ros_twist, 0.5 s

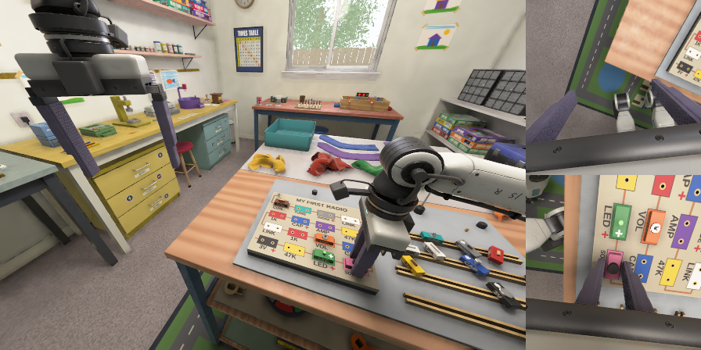R 335 -280 51, 0 0 -100, 85 -53 0, 29. L 487 147 277, 0 0 -100, 0 -100 0, 128. Base. Camera 157 -20 430, 83 -19 -53, -22 -97 0

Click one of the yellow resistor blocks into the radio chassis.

right_twist: {linear: {x: -0.021, y: -0.031, z: 0.059}, angular: {x: 0.00, y: 0.00, z: -0.07}}
right_gripper: {position: 0.029}
left_twist: {linear: {x: 0.000, y: 0.000, z: 0.000}, angular: {x: 0.00, y: 0.00, z: 0.00}}
left_gripper: {position: 0.128}
cmd_vel: {linear: {x: 0.000, y: 0.000}, angular: {z: 0.000}}
